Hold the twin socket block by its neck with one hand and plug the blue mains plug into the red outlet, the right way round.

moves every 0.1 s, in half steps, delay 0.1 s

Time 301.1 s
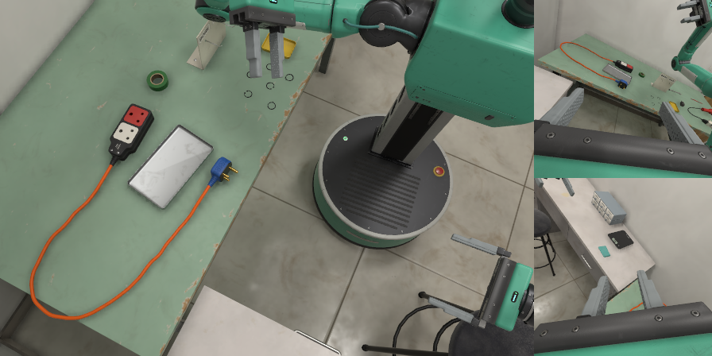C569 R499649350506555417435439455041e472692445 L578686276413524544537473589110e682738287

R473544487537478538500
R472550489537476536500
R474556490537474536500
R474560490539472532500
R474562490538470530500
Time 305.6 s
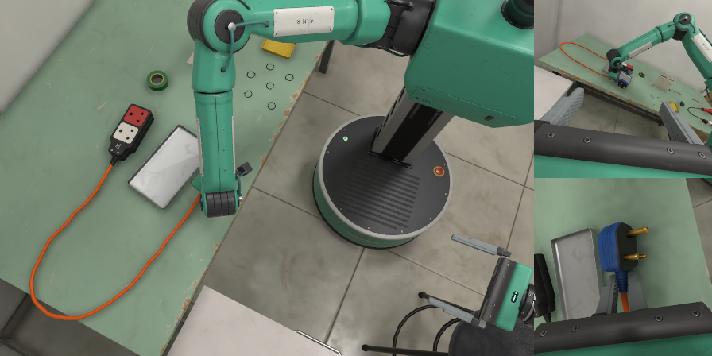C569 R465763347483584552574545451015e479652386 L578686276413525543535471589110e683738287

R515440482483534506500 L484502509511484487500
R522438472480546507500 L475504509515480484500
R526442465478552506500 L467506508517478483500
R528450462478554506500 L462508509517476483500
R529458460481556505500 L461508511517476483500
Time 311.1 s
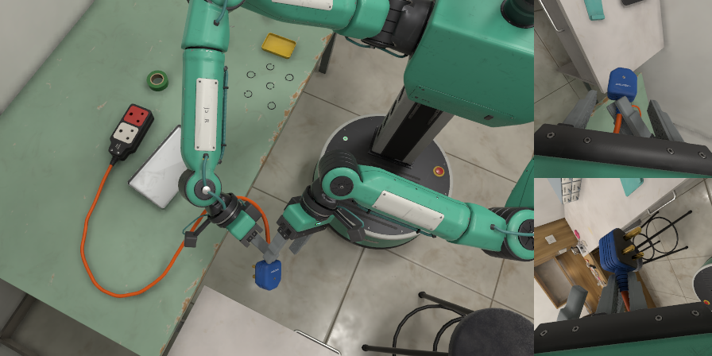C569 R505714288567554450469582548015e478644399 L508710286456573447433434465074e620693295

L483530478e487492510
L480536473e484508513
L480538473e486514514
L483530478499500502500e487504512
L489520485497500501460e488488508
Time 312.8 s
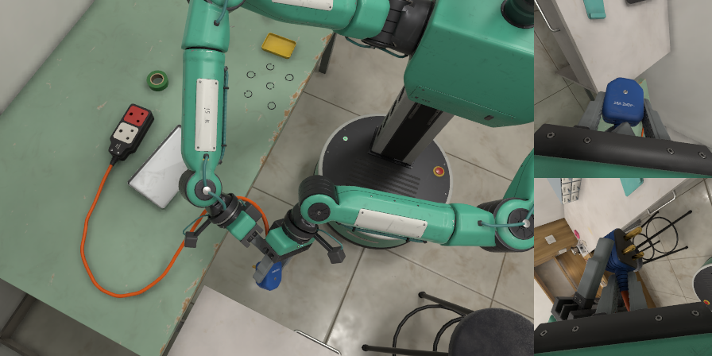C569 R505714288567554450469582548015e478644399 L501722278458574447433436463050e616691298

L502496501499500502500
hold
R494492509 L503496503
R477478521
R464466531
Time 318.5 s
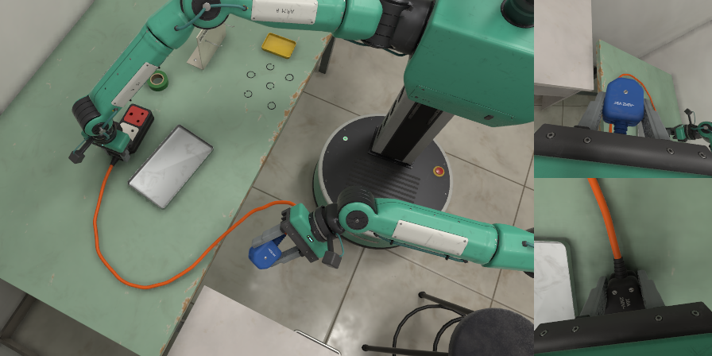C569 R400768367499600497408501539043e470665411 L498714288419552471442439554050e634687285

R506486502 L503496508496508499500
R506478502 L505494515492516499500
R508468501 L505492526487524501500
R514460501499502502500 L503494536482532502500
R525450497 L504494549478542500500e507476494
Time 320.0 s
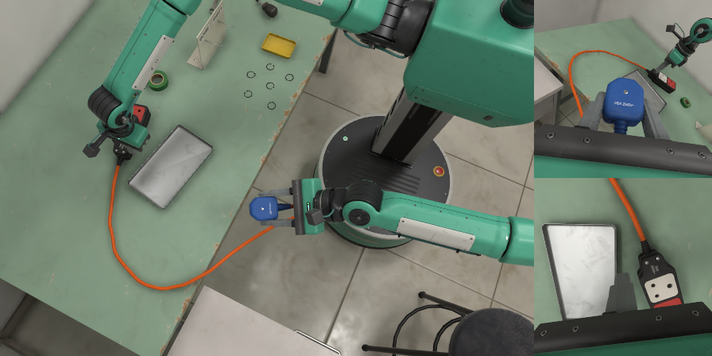C569 R416750362498600497409500541000e476645419 L498714312412547509492468594050e636674284

hold
R499498502500498500540 L504498501
R484502509500488500540
R467506519500476500540
R451514526500472500540
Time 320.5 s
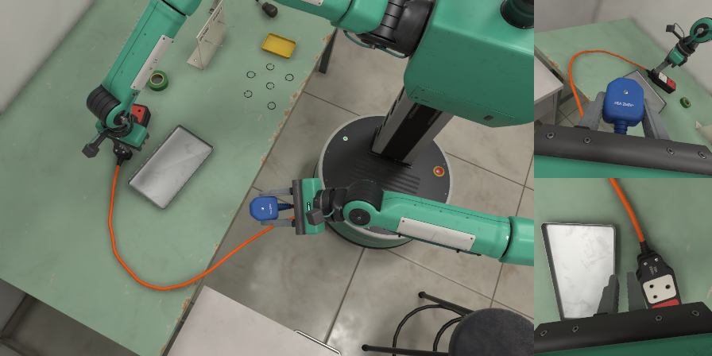C569 R415750362498600497407500538023e475647419 L498714312412547509492467594050e636674284

R447522526500474500526
R465528518500484500500
R488532508500494500500
R500542500
R503552499
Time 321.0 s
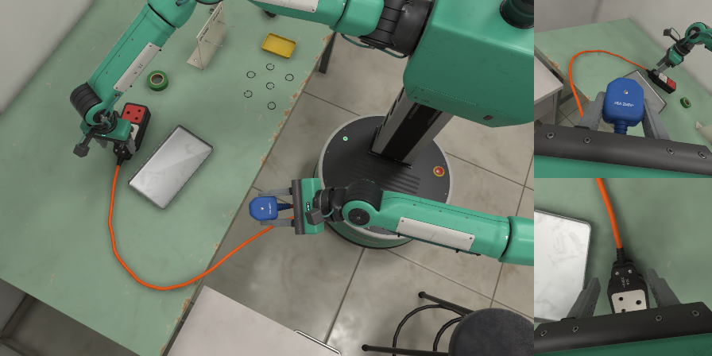C569 R404759367500600496402501521068e471660418 L498714312412547509492467594050e636674284

R504548500
R504534500
R504514501
hold
hold
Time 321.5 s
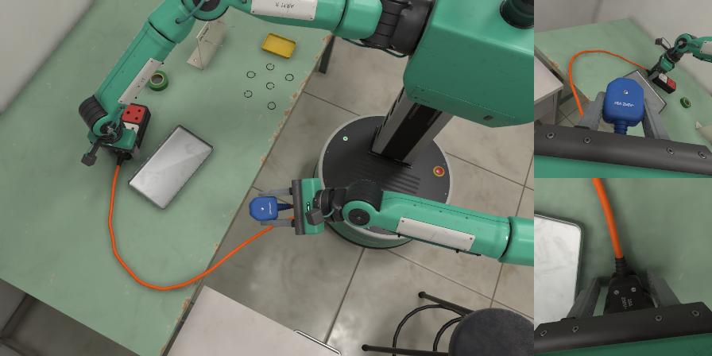C569 R404768367499600496402500521068e470664415 L498714312412547509492467594050e636674284

R504496501500498500460
R504496501500498500460
R504496501500500500460
R506496502500500500460
R504496501502500501490
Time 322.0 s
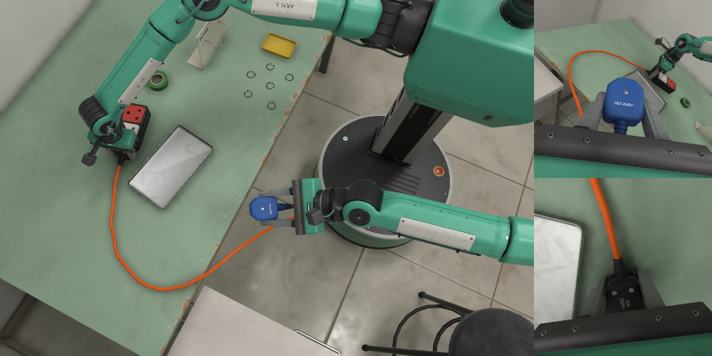C569 R404768367500600496402500520043e470664415 L498714312412547509492467594050e636674284

R504496501502502501490
R504496501499502502490
hold
R504498501500500500500
hold
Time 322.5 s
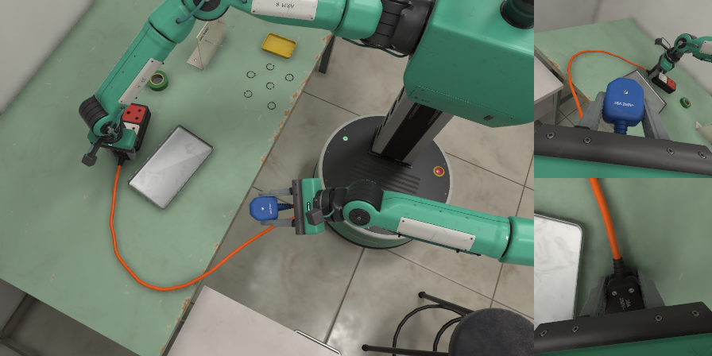C569 R404768367499600496402500521043e470664415 L498714312412547509492467594050e636674284

hold
R504488501
R504478501
R504464501
R504452501
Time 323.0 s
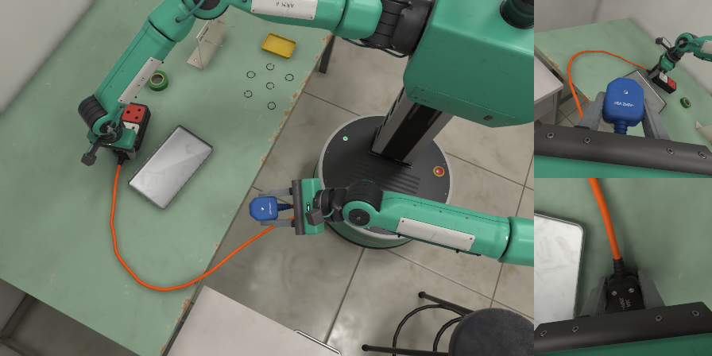C569 R404766367499600496402500520043e470662416 L498714312412547509492467594050e636674284

R506448502
R508452501
R506470502
hold
hold
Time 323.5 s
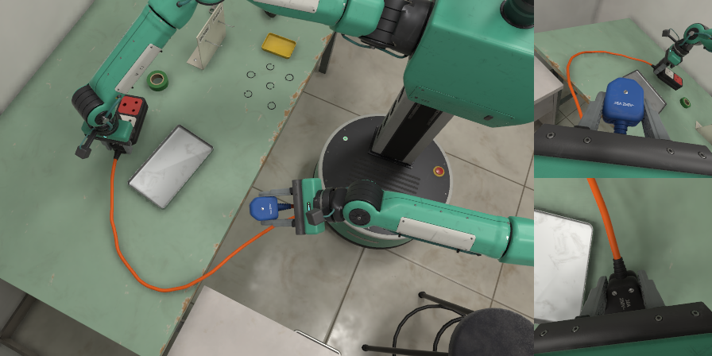C569 R405757367500600496402500520043e472658419 L498714312412547509492467594050e636674284

hold
R506492500 L505496504500502500500
R511488498 L507496505498504499500
R521484495499504502500 L505496509496508499500
R535480492500506500500 L506498517492514499500
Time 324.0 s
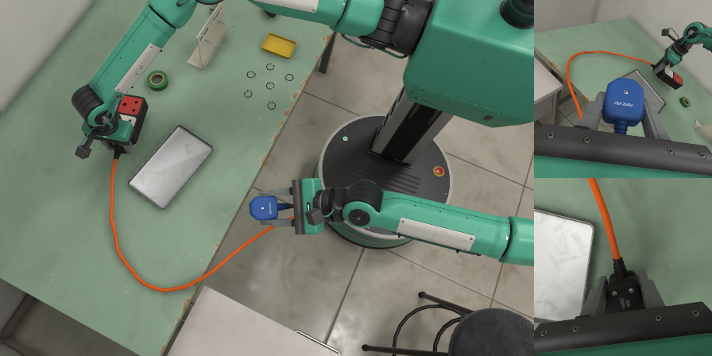C569 R405756367499600496402500520043e472657419 L498714312412547510493468595050e636673284

R566472481500508500500 L508502540487524501500e488488508
R598468470500510500500 L508508561483530500500e483498511
R617472464500512500500 L511516577481532499500e478506513
R622478464500512500500 L511524588483532500500
R622488464501514498500 L509530592485528500500
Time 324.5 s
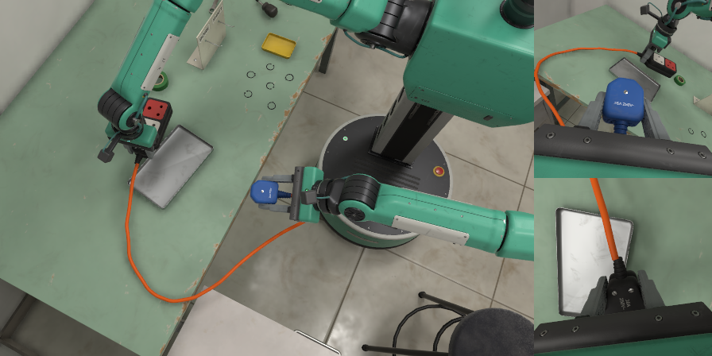C569 R428751359498600496404500529043e478640421 L499716326417550524518482597050e632672287

R622494462501514498500 L508534595486526499500
R622502462500514500500e531450443 L508538595486524499500
R623510460500514500500e529458436 L507540597487524499500
R622522462501514498500e512486449 L504546594489522500500
R617536464499514497500e492516467 L499552590489518500500
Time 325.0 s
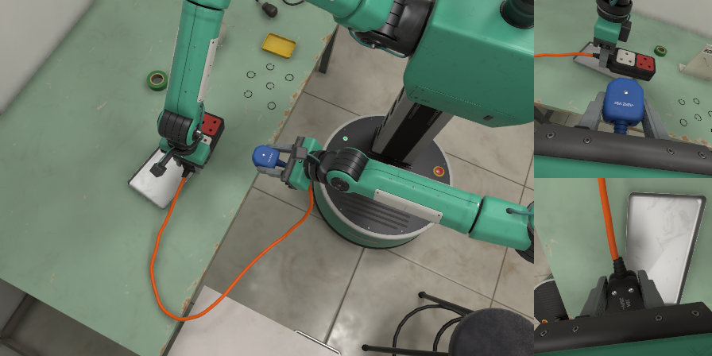C569 R457751350498600497409499540043e486628410 L500726349423553535538494592050e625675292

R600548470499512497500e486528464 L494556575491514501500
R578554477499510497500e484536459 L491552555494510500500e468544528
R552546484e483538466 L496538533496506499500e481550516
R527534491500504500500e483534483 L499520514e493540508
R514524497e483532495 L502506507
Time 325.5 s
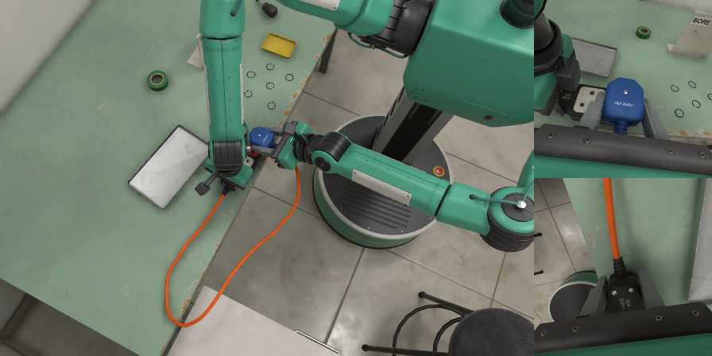C569 R480764343498600497413500550043e483634399 L497740366428556541550500587050e615686299

R508518501e483530500
R506508502
hold
hold
hold
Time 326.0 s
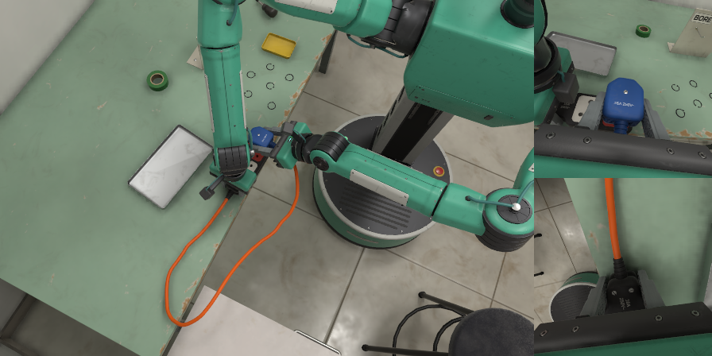C569 R481767342499600497414500551043e481637399 L497741367428556541550501587050e615686299

hold
L497512503
L489526506
L486534508500498500500
L489532506e487540516
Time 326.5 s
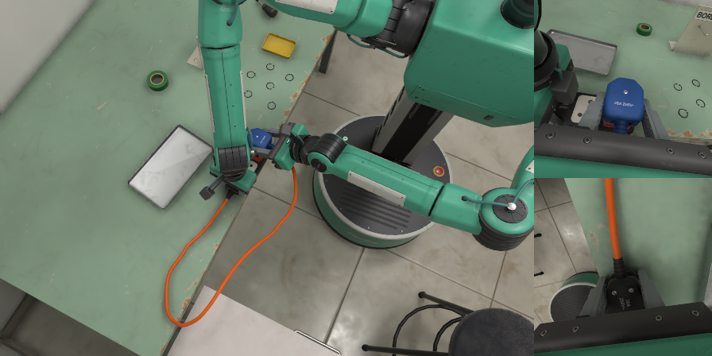C569 R481767342498600497414500551043e481637399 L495744367428556541550500587050e614689301

L496520505e497534507
hold
hold
hold
hold
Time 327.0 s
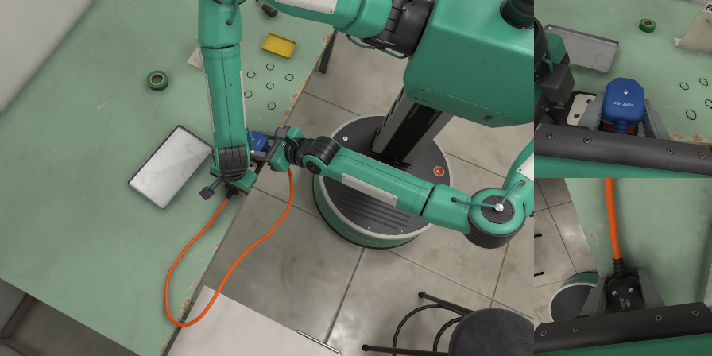C569 R481767342498600497414500551043e481638400 L493749368427556540549501587051e612694302

L503500503498500499500
L505502504
L507504503
L506508500500500500500
L504510501
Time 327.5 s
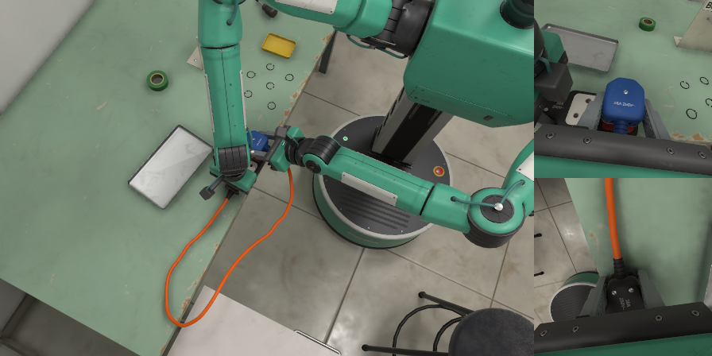C569 R481767342499600497414500551043e481638400 L494750368428556540549502587052e612694303

L504508501
L504508501
L503510499e504522501
L503510499e503530503
L503512499e506530502
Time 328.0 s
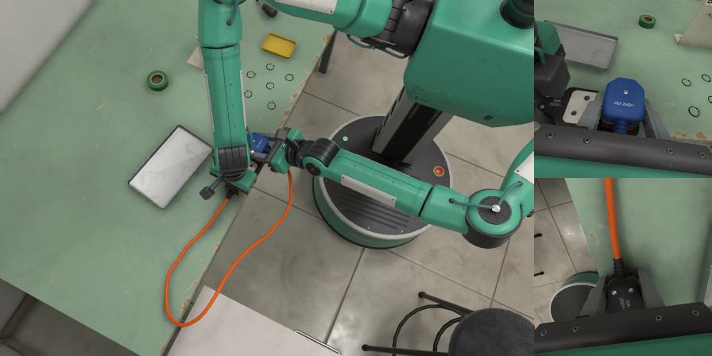C569 R481767342499600497414500551043e481638400 L494752368428556541550501587052e613697303

L503512499e503524503
L503512499
L503516499
L503518499
L503522499
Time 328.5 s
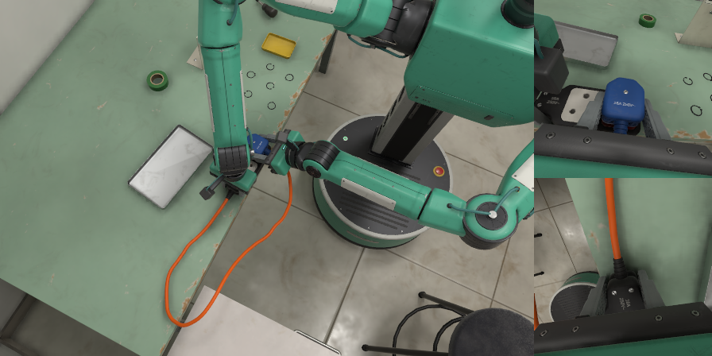C569 R481767342499600497414500550043e481638400 L494754368427555541550502587052e614703303

L503524499
L503524499
L503524499
L503528499
L503532499
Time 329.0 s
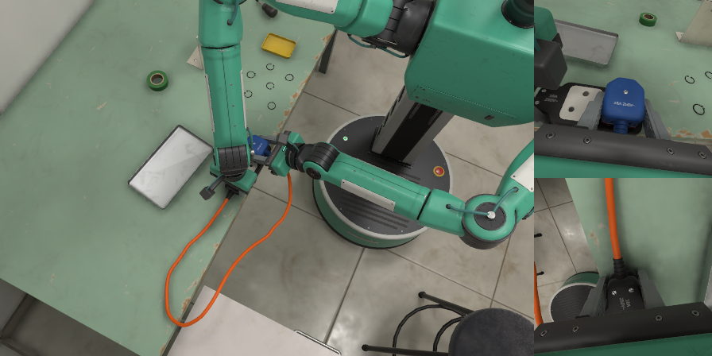C569 R481767342499600497414500550043e481638400 L494756368427554541550502587052e614704303

L503538499
R500498500 L502500501501500498500
L502500501499500497500
R500498500500500500500 L502500501
hold
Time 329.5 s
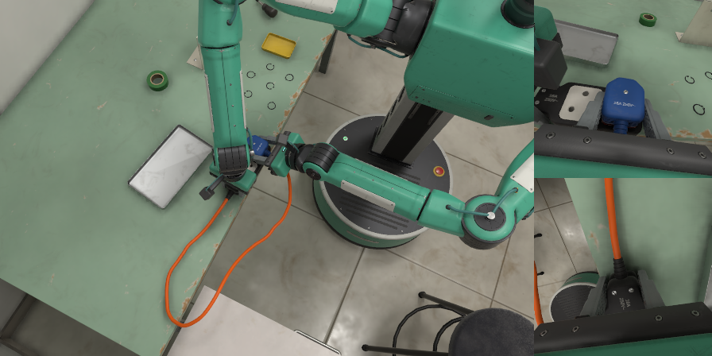C569 R481767342499600497414500551043e481638400 L494756368427554541550502587052e614705303

hold
hold
L506496502497498497500
L506494502
L504492501
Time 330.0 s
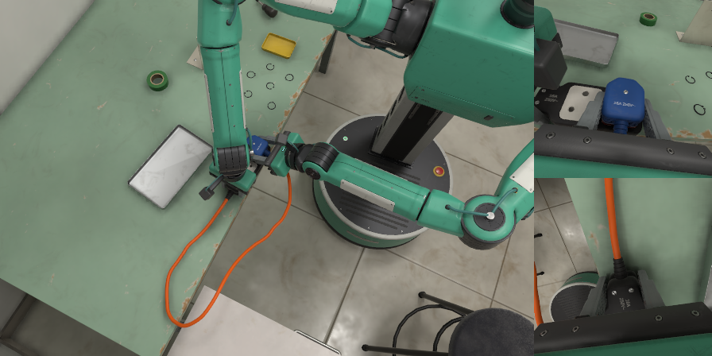C569 R481767342499600497414501550043e481638400 L494756368427555541550502587052e614704303

hold
hold
hold
L504496501
L504500500
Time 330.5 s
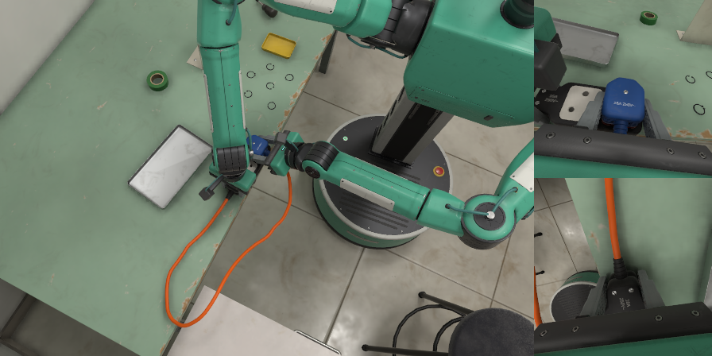C569 R481767342499600497414501550043e481638400 L494756368427555540550502587052e614704303

L504506500
L504510500
L504516500
L504522501
L504528501
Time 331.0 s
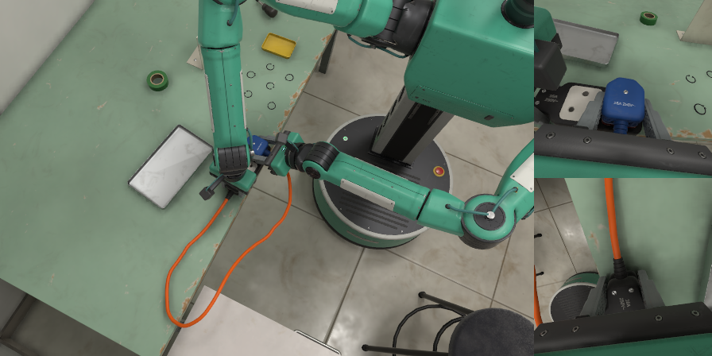C569 R481767342499600497414500550043e481638400 L494756368427555541550502587052e614704303

L504532501
L504536501
L504538501
hold
hold
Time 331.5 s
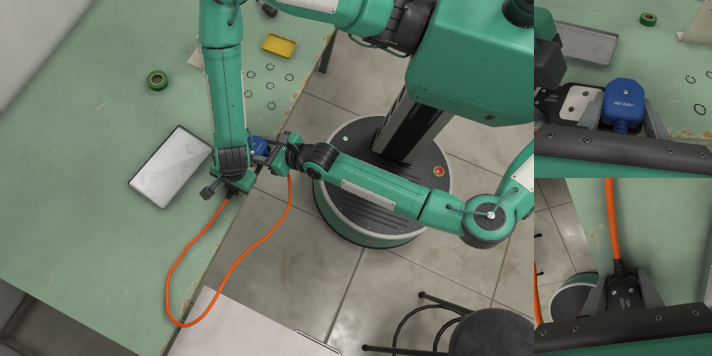C569 R481767342498600497414500550043e481638399 L494756368426554541550502587052e614705303

hold
L504540501498500493500
L502540501497500492500
L502540501497500490500
hold
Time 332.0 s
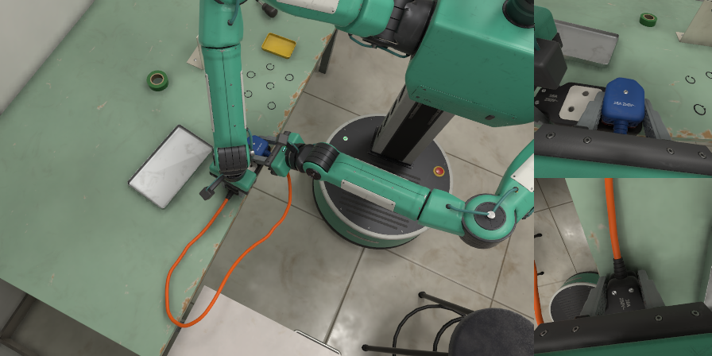C569 R481767342499600497414500550043e481639400 L494756368426554541550502587052e614705304

L502542501495500490500
hold
hold
L503534499497502492500
L503538499
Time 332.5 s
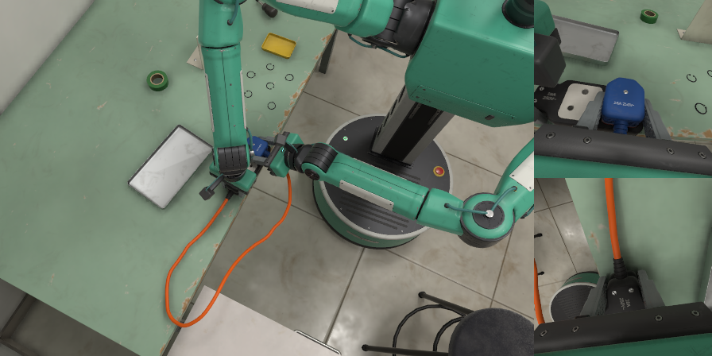C569 R481767342499600497414500550043e481638400 L494758368428555541550501587052e613705304

hold
L503540499
hold
L503540499497500492500
hold
hold
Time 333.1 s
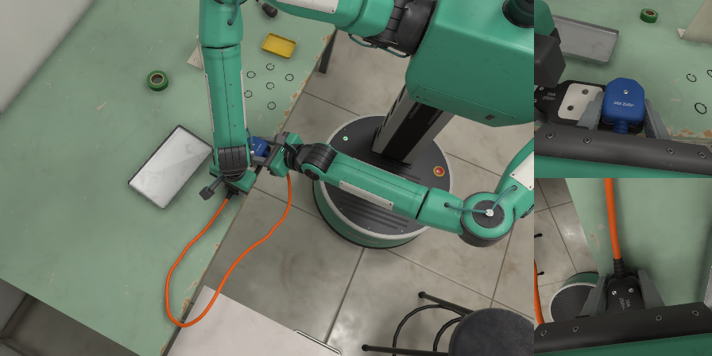C569 R481767342499600497414500550043e481638400 L493758368428556541550501587052e613705304

hold
L503536499496500494500
L504532500
L504530500497500497500
L504526500
L504522500
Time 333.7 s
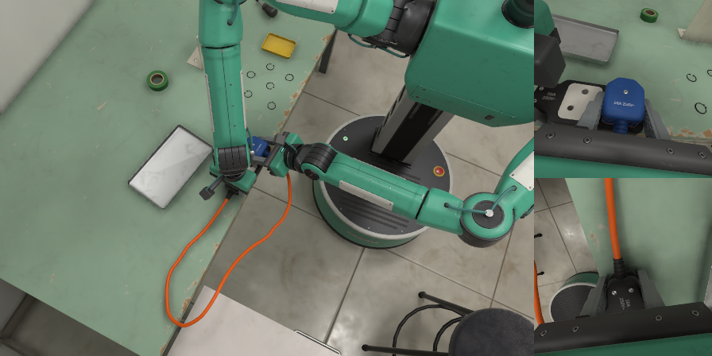C569 R481767342499600497414500550043e481638400 L493758368428556541550501587052e613705304

L504520500496500499500
L504516500
L504514500
L504512500
hold
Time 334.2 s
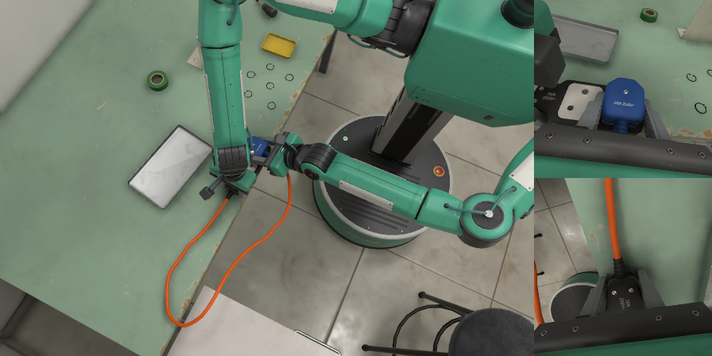C569 R481767342499600497414500551043e481638400 L493758368428556541550501587052e613705304

hold
L504508500
L504502500499500497500
L504498500
L504496500
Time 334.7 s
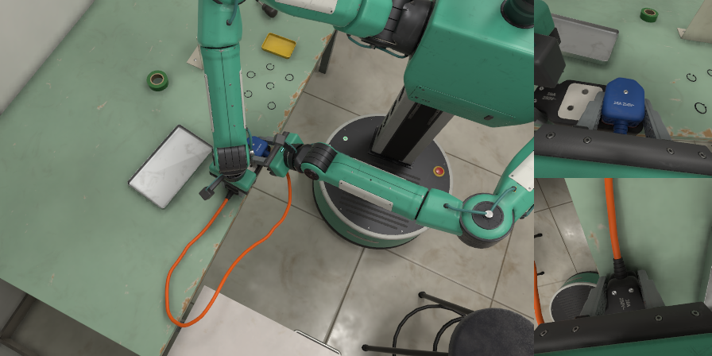C569 R481767342499600497414501551043e481638400 L493758368428556541550501587052e613704304

L504494500
hold
hold
hold
L504500501
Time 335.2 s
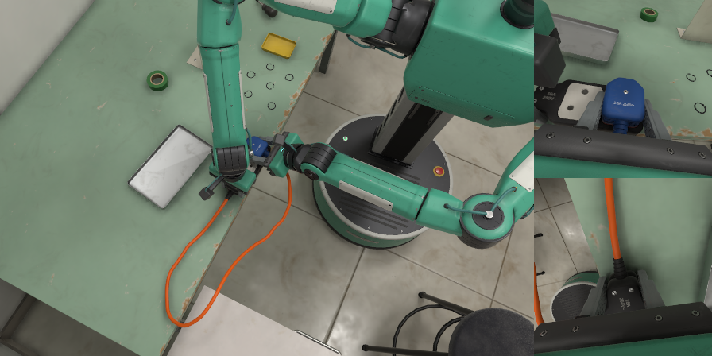C569 R481767342499600497414501551043e481638400 L494757368429557541550500586052e613704304

L504502501498500499521
hold
hold
hold
L504498500
L517484494
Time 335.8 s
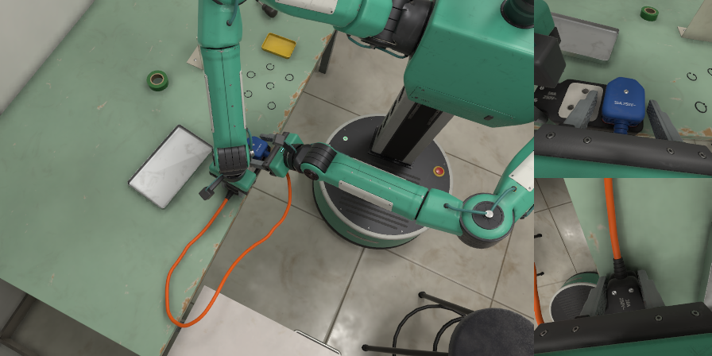C569 R481767342499600497414500551043e481638400 L494758368429557541550501586073e613704304

L532466485
L549440474
L557420469
R498498506 L554416472e544444455
R492496510500496500500 L542428480
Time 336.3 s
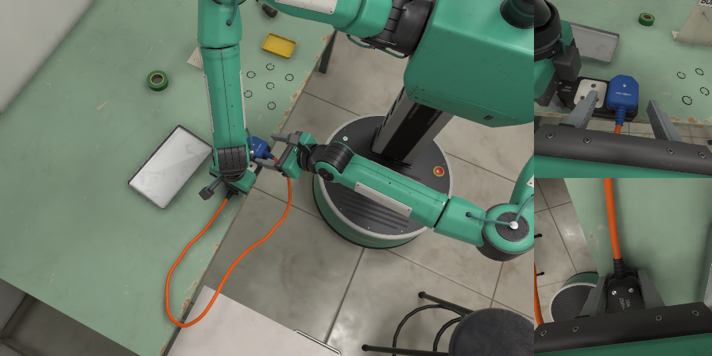C569 R481767342499600497414500551043e481638400 L504744361429557541550501587073e623693293

R481496516500494500500 L525458491
R474496518500492500500 L508486501
R469498520503492499500
R468498522502492501500
R472498521500492500500
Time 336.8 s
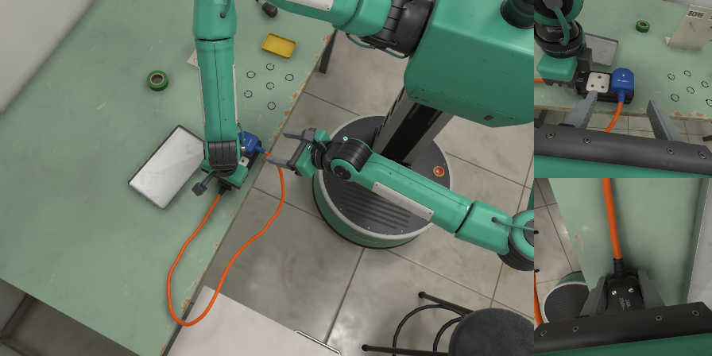C569 R475767346499600497411500546043e479640406 L508736360429557541550501586073e626690290

R478498517500494500500
R489498511 L504498501
hold
hold
hold
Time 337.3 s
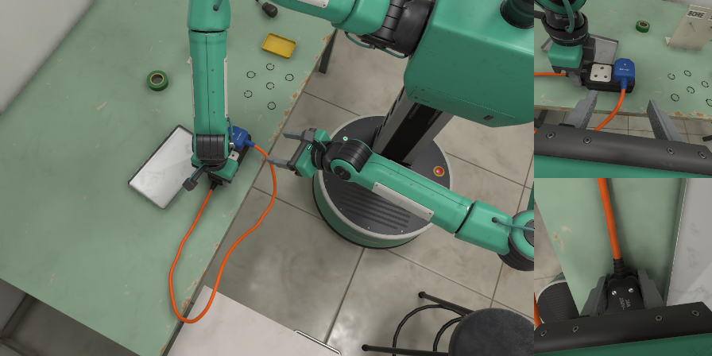C569 R470767349499600497410501543043e478642411 L508736359429557541550501586073e626690290

R502500501500498500521
hold
hold
hold
R504496501
